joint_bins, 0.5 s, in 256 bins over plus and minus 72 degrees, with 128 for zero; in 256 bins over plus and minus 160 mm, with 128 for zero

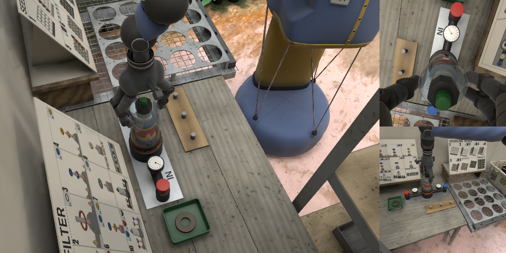R joints -22 126 15 80 -85 34 157, 665 -766 201, 0 0 -100, 44 -90 0, 75, tips 0 -49 177, 15 49 178, -15 48 178. Torso joints 455. Base. Camera 1248 -737 981, -56 9 -82, 7 100 7

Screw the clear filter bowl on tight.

130 133 119 129 135 134 110 134 128 112 130 128 140 129 128 140 129 128 128 128 128
